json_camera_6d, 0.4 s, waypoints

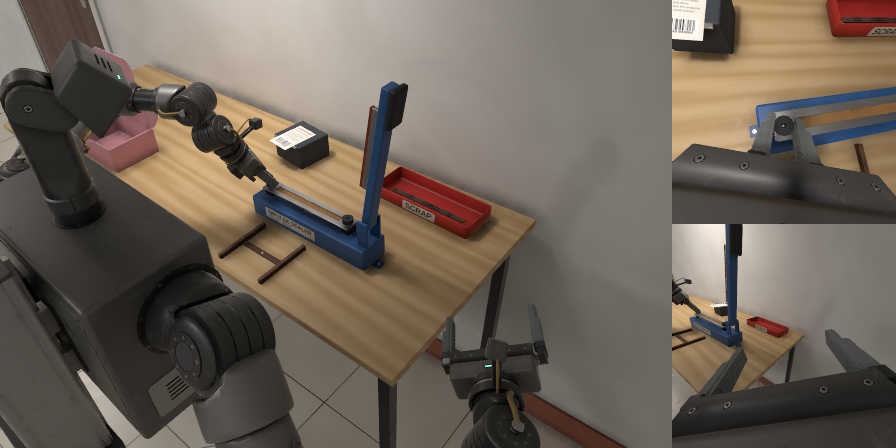R 231 144 830, 17 -58 80, 92 -21 -35, 110. L -167 -113 1416, 54 44 72, 48 54 -69, 25. Base. Camera 1683, -6 -77 -64
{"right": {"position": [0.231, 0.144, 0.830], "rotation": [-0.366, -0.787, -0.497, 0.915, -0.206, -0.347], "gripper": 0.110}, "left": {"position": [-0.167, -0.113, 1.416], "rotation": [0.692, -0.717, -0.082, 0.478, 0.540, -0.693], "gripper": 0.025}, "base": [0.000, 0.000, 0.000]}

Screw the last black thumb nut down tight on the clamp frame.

{"right": {"position": [0.231, 0.144, 0.830], "rotation": [-0.365, -0.787, -0.497, 0.915, -0.206, -0.347], "gripper": 0.110}, "left": {"position": [-0.166, -0.113, 1.416], "rotation": [0.779, -0.555, -0.292, 0.157, 0.624, -0.766], "gripper": 0.000}, "base": [0.000, 0.000, 0.001]}
